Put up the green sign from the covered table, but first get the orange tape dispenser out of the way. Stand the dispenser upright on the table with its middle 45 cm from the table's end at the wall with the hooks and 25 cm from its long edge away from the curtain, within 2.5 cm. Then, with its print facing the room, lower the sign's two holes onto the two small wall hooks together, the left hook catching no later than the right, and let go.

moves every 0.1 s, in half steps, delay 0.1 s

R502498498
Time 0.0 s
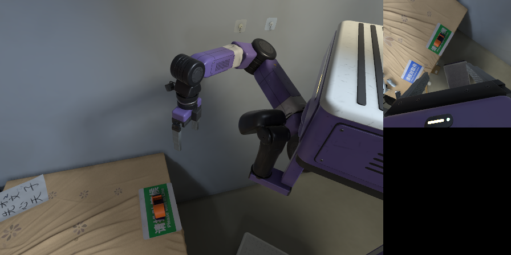C542 R496645391500600500550500587110e560591446

R502502500
R502512500e500514500
R502524500e500528500
R500536498e500538500
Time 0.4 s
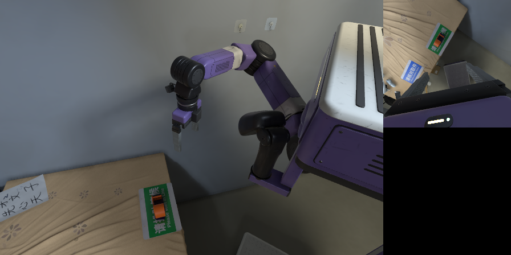C542 R496647391500600500550500587110e560592446

R500546498e500544500
R502550500e500548502
R502542500e500544502
R500534500e500538500
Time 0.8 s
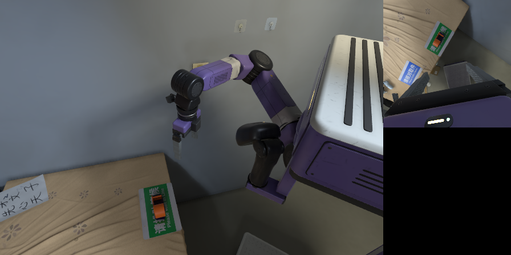C542 R496658391500600500549500587110e560601446

R500534498e500538500
R502536498e500540500
R502536498e500540500
R502540500e500540500
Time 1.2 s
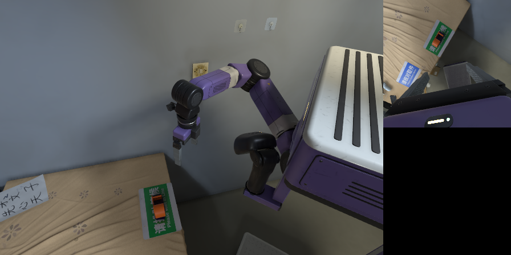C542 R496666391500600500549500587110e560610446

R500538500e500538500
R500534500e500538500
R502534498e500538500
R502534498e500538500
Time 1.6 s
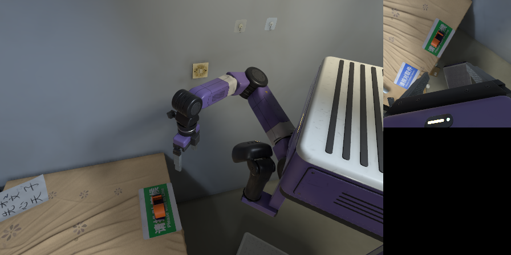C542 R496675391500600500550500587110e560619446

R502528500e502534498
R500516500e502524496
hold
R502498498
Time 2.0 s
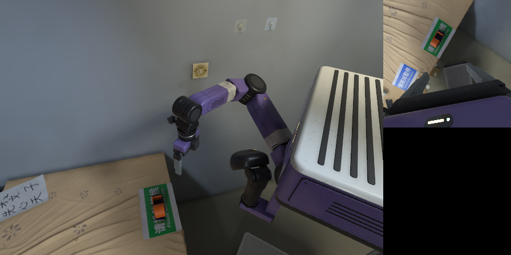C542 R496680391500600500550500587110e560626446

hold
hold
hold
R496512500500504500500
R490526499502508502500
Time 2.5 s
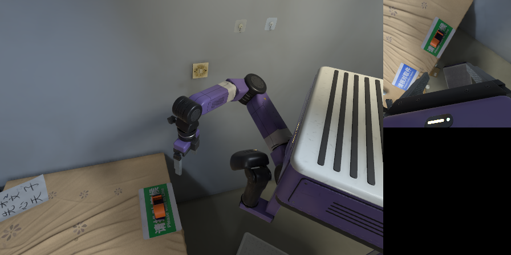C542 R496680391500600500550500587110e560626445

R482544497502512502500
R474558497502516502500
R468578498504520502500
R462590500506524504500e466532496
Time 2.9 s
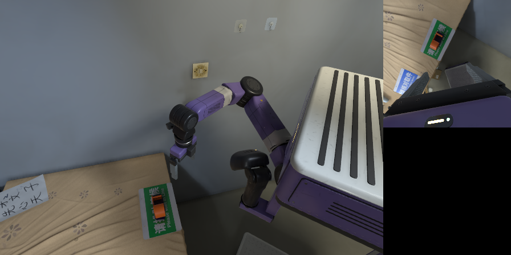C542 R492690391499600501557499582110e557630446

R458596500506526506500e464536494
R458598498506528506500e462540492
R458600498504528504500e457550488
R458598498504528504500e457552486
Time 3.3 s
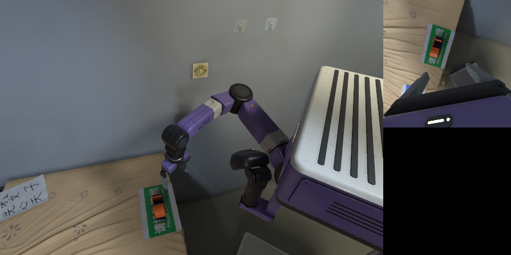C542 R483711391498600506572498569110e548638444

R458600500506528506500e459552484
R458600500506528506500e461554482
R458598498506528506500e459558478
R458598498506526506500e461562476
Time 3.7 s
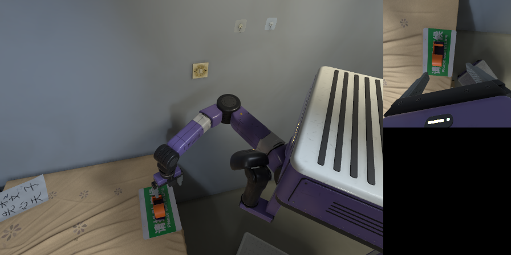C542 R474734391497599510585498552110e538650440

R460596500506526506500e461560472
R462592500506526504500
R466578500504522504500
R472562500502518504500
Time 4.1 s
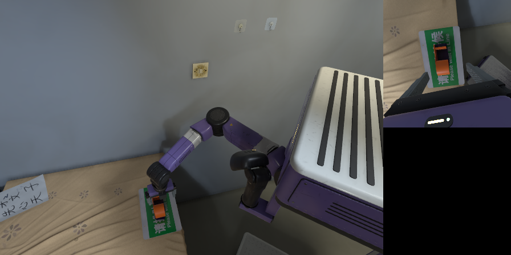C542 R465756391497599515594498534110e529664434

R482542499502512504500e487528483
R490524499502506504500e489510487
R494510500502504502500
R498504500
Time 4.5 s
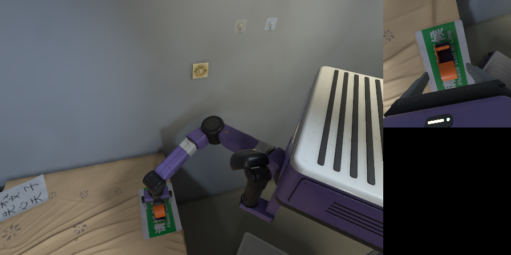C542 R460766391496599517597500525110e526670430

hold
hold
hold
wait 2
R502494500
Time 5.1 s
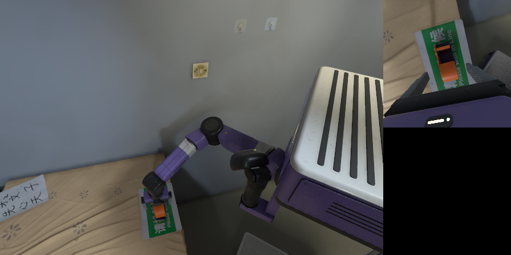C542 R460767391496598517597500524110e525671429

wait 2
R502496500
hold
R502498500
R500510500
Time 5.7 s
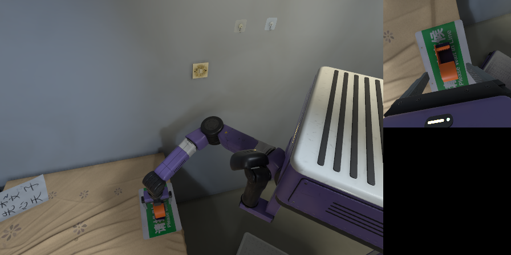C542 R460767391496598517597500524110e526670430

R500522502500500500487
R498538504
R498550508500500502474
R498556508e500532492
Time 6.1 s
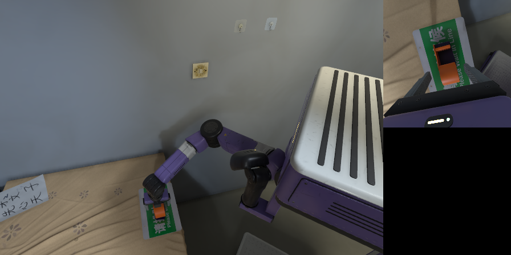C542 R460774392496599517597500524087e525674429

R498550508500500502494e500528492
R500538506e498522492
R500524504
R500510504
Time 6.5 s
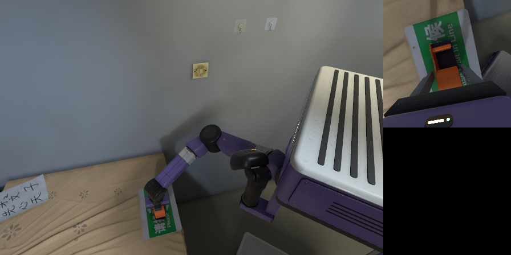C542 R459784394496598517597500524078e525681427

hold
hold
R502496498500500500462
hold
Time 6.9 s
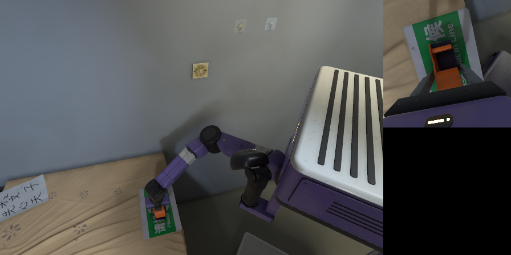C542 R459785394495598517597501524078e526682427

hold
hold
R502496500
R502488500
R500478500
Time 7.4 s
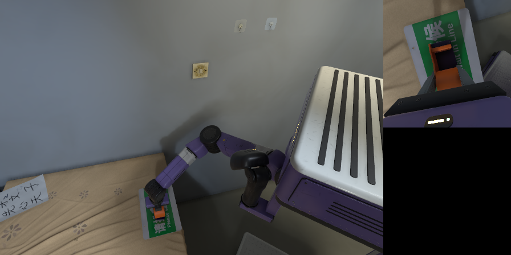C542 R459785394495598517597500524054e525681427

R500468500
R500460500
R500464500
R502476500
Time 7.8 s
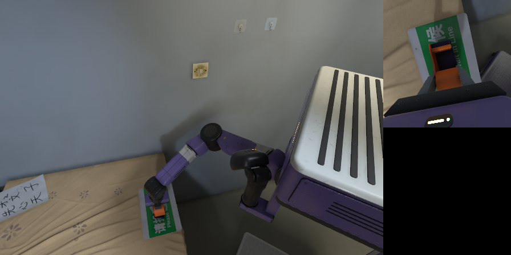C542 R459779394495598517597501524054e526678428

R502488500
hold
R500496500
hold
R500496498
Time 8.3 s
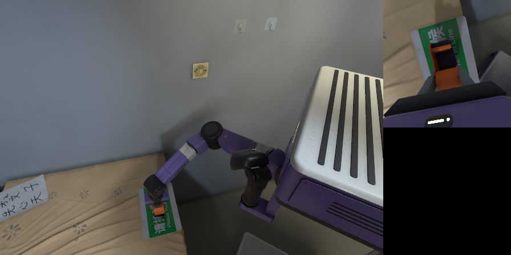C542 R459776394495598517597500524054e526677429

R492496492
R481496485e481496481
R469498476e474498471
R456496468500498500500e466504458
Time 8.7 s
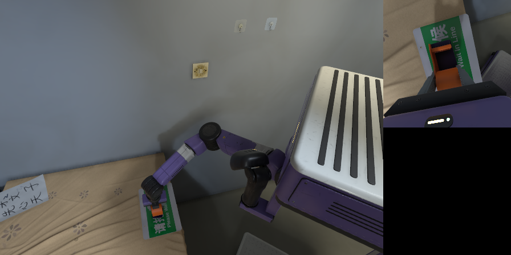C542 R456776392496598517597500524054e524677427

R442496457e459508444
R433496450e452510429
R427498444502498502500e450512417
R423498442502496502500e453514407
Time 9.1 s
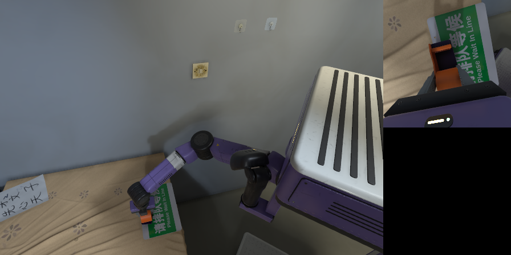C542 R442776382496599516597500525054e515678415

R425504444e457516400
R435514450500498502500e463520398
R452528465
R471536480
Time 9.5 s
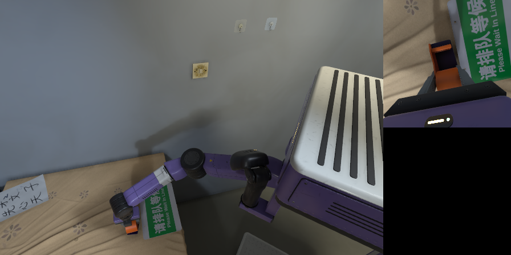C542 R427779371496599516596499526054e505682392

R486532491
R494522498500500502530
R500510502
hold
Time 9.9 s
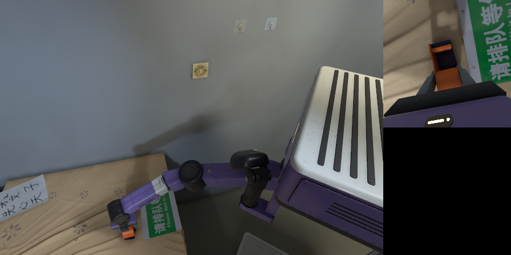C542 R424786369496599516596500526068e503688381

hold
R502498500
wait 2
R502496500
hold
R502494500
R502484500
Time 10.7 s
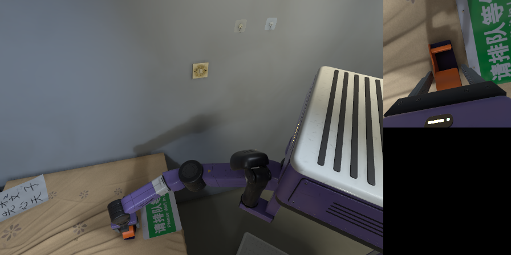C542 R424786369495599516596500526084e503688382

R500468500
R502450498
R506436498500500502484
R519436513496498506500e512454579
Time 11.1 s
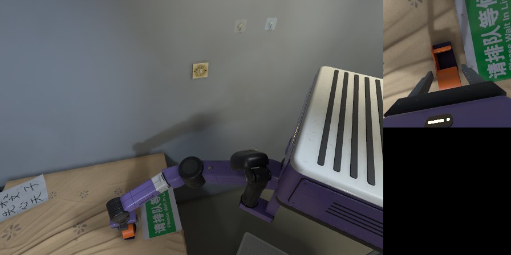C542 R424780369495598517596500526084e503685385

R537444528491498510460e530456612
R556470547487498515465e555474637
R571496560483498519461e584496651
R579510566481498521500e600510644
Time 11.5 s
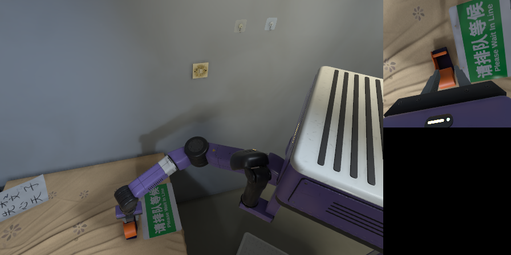C542 R431769374487598512596510527040e510676408

R577514564481498523480e613518628
R575524562481498521500e616528606
R569530558483498519500e616536584
R558534547485498517500e601538560
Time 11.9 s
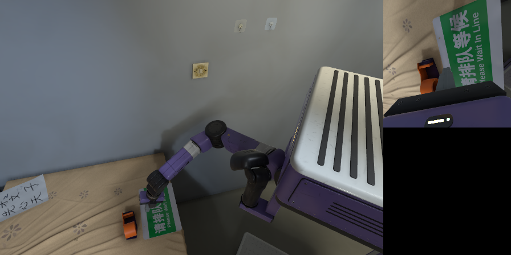C542 R448773388470595498592530526000e534680436

R544534534489498513500
R531526524494498508500
R519518515496500504500
R510508509498500502500
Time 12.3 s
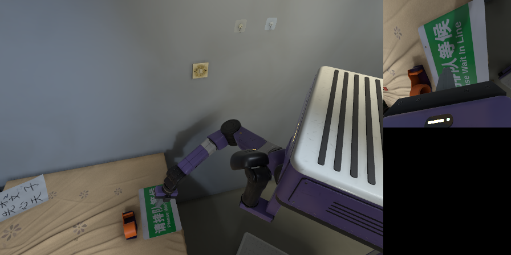C542 R458780396460591490588541525000e553687445

R506502502498500502500
hold
hold
R500498500
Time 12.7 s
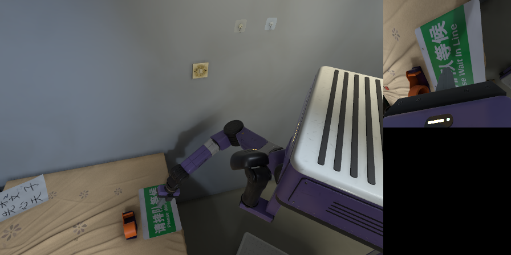C542 R459782398459590488587543524000e556689446

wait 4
R500498498
hold
hold
R500508500
R502522502
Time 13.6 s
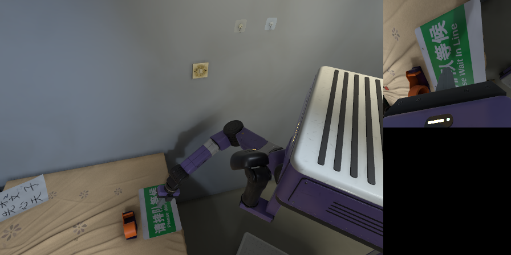C542 R459782397459590489587543524000e555689446

R504530506e496512494
R509528513502500500500e502508498
R520516531
R533510552500500498500
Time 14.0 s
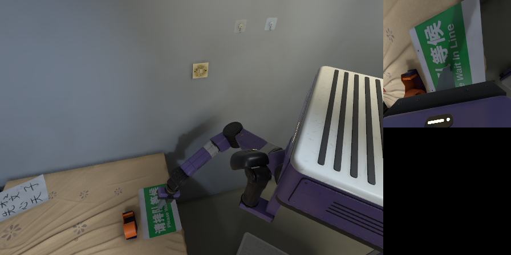C542 R459787399459590489587543524000e556691445

R537510556
R535510552e533486518
R528510540e523486513
R520510529e516496507
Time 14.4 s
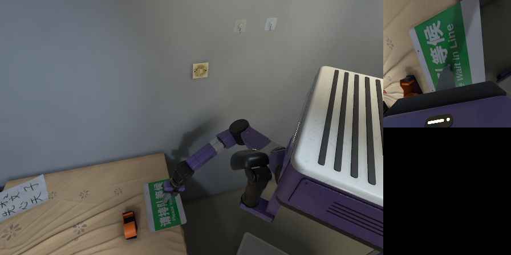C542 R466787409458590488587543524000e564689449

R513510517
hold
hold
R502490502500500502500
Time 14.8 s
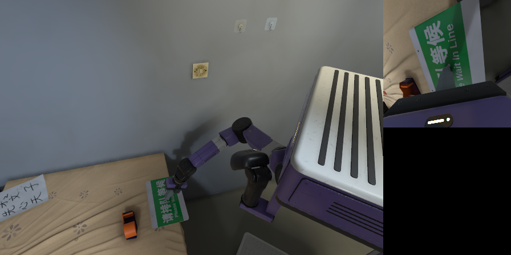C542 R468787412458590488587543524000e567688450

R502472502500500506500
R510464501497500514500
R526472505495500520510
R542482510490500528509
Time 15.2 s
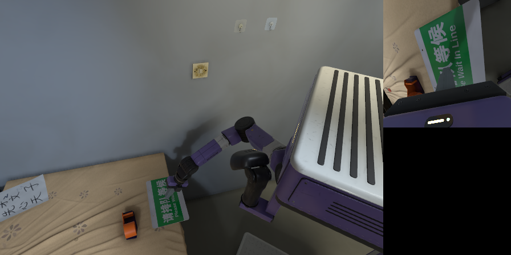C542 R469783413454588487584548524000e572688452

R551488513490500532500e622536501
R555490515490500534500e627536491
R557492513490500536504e623530483
R557492513488500535500e613522478
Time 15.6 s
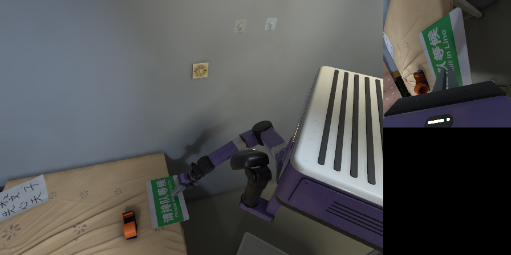C542 R479781415435574482571567520008e597695452

R555492513488500535515e595510479
R547500513490500536500
R540508510490500536516
R530514508490500534500
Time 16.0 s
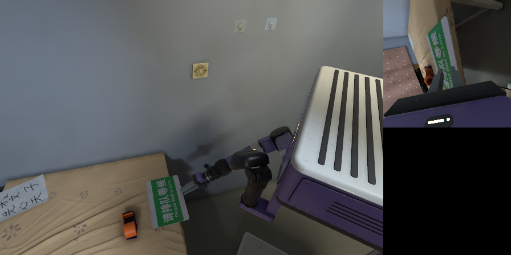C542 R491780418418553477551585514023e618699446

R522518505490498532512
R514518503490498528500
R508516500493500524505
R504512500495502516500
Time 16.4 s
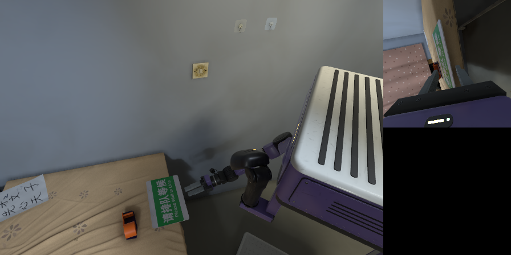C542 R496784419408530474529595508051e621705442

R502508500497500510500
hold
hold
R500498500
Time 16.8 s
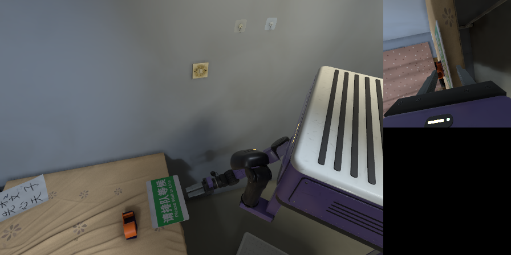C542 R497786420406521473520598506056e620710440

hold
hold
R496500498498500504500
R492500496498500508494
R486502493497500512500
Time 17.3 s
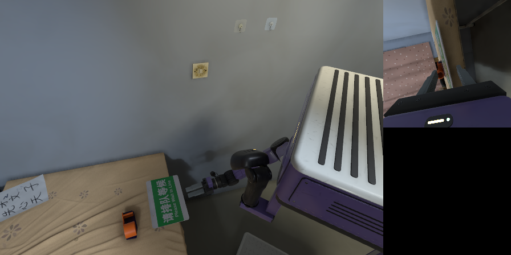C542 R497786420406519473519598505056e619710440

R480502495495500516492
R472504490493500520500
R467506488495502520488
R461506486495502516500
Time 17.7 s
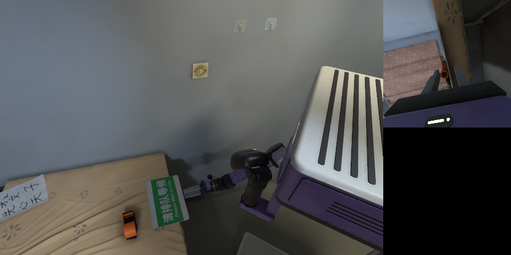C542 R491787418404506473506600501033e614718436

R459502488497500510495
R467502488
R478500493
R490498495
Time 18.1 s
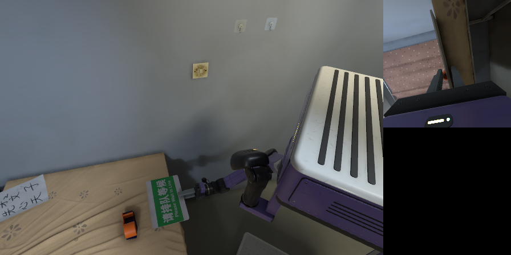C542 R484789416404500473500600500026e606725432

hold
R500498500
R500498500500500500474
hold
hold
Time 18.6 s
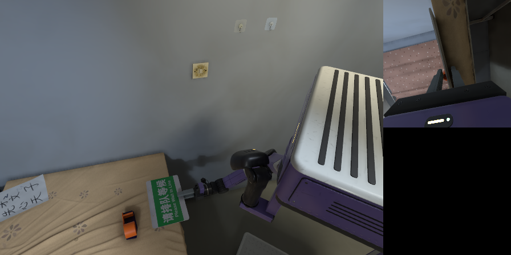C542 R483789415404500473500600500026e605725432

hold
R500496500
R500486500
R500472500
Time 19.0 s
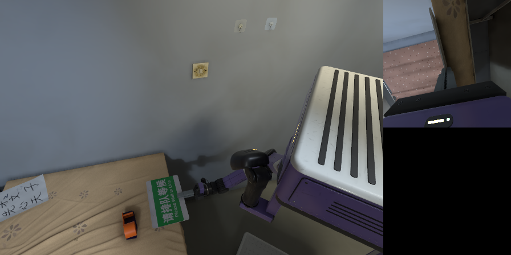C542 R483789415404500473500600500002e605725432

R502460500e517478517
R502452498e519476517
R500458498e517480513
R500470500e510488509
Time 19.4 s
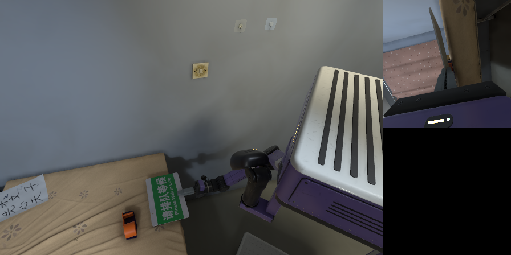C542 R483781416404500473500600500002e609721435

R500482500e506494504
Re502498500
hold
hold
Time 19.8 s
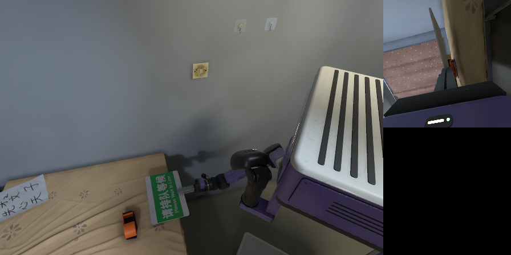C542 R483777416404500473500600500002e610719436

R508488504500504504500
R517476513502508506500
R531464522505512510500
R540452530507516514500
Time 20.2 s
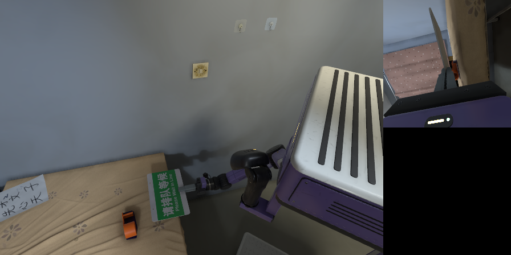C542 R485774418403498477497600501002e614719435

R550436539507522516500
R560426547509524519500
R565422552511526521500
R565420552511526523500
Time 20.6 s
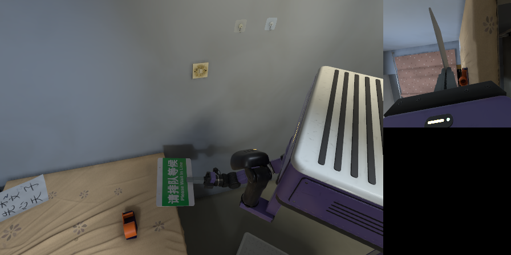C542 R497760427401487493486599510002e631719428

R565418552511526523500
R567420554511528521500
R567420556511528523500
R567418556511528523500
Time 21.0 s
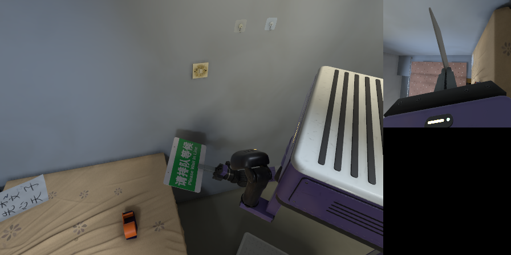C542 R512743439405472512475594522002e647719416

R567418556511528523500
R567420556511528521500
R567420556511528521500
R567420554511528523500
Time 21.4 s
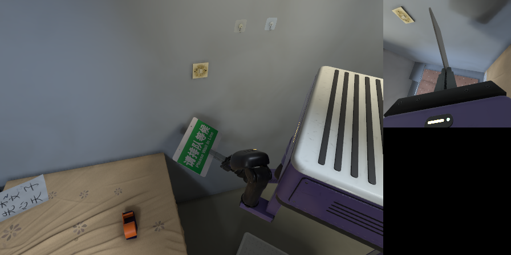C542 R527726451415456528467587536002e656719404

R569420556513528523500
R569422556513528521500
R569422556511528521500
R567422556511528523500
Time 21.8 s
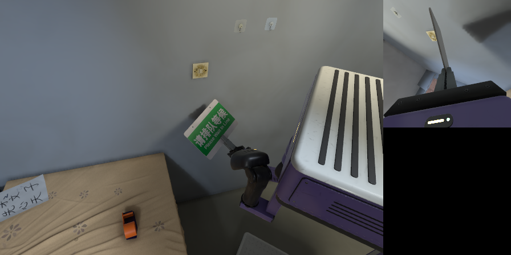C542 R543709463430441540464578552002e659722394

R569420556511528523500
R569422556511528521500
R569422556511528521500
R569424556511528521500
